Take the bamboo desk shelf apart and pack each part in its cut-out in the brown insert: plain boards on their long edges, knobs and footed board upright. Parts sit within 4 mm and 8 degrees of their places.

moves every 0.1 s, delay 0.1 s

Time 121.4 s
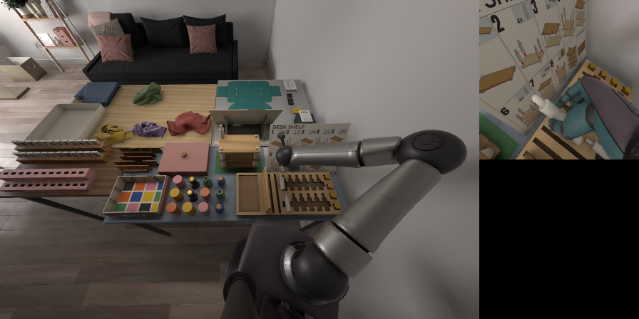C558 R560683356476595521596519522010t515528624i515562626m507545563r490543556l478542551e603573299

R527530473477508492500
R526534474478507492500e500526518
R524536476479507493500
R518536481484505495500
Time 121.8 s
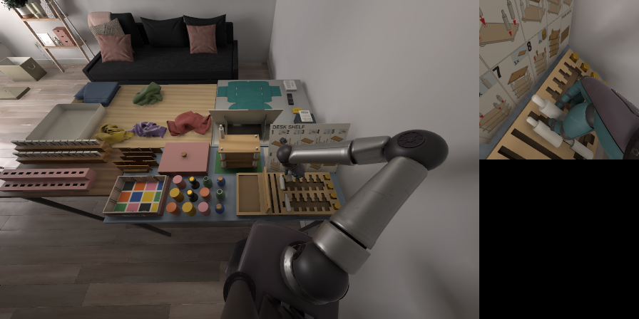C558 R569692347486599498599514509010t515528624i515562626m507545563r490543556l478542551e602578304

R512531487489503497500
R506521492
R503511496
R501504498
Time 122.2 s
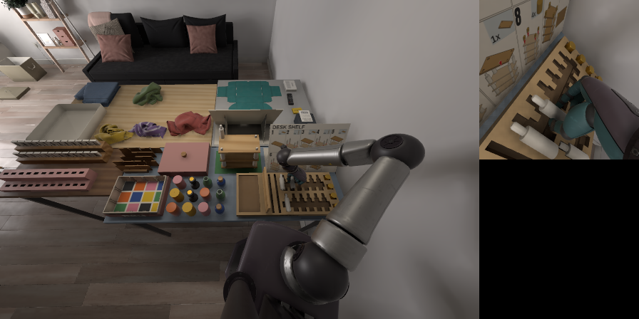C558 R574703342490598484599511503010t515528624i515562626m507545563r490543556l478542551e602587308

hold
hold
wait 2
R501500499501502500500
R502502498502504500500
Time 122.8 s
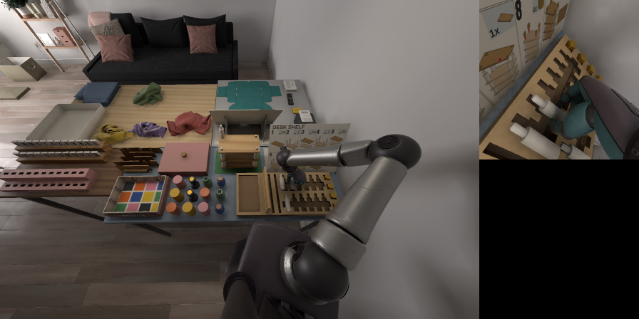C558 R574704341490598483599511503010t515528624i515562626m507545563r490543556l478542551e602588309

R502504498
R501505498
R500505498
R500504497
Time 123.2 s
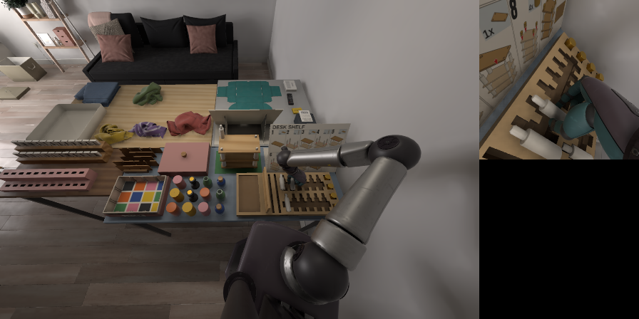C558 R575705341489598485599511500010t515528624i515562626m507545563r490543556l478542551e602588309

R500505498498500500500
R500506499497500500500
R500507500495500500500
R500507500495500500500
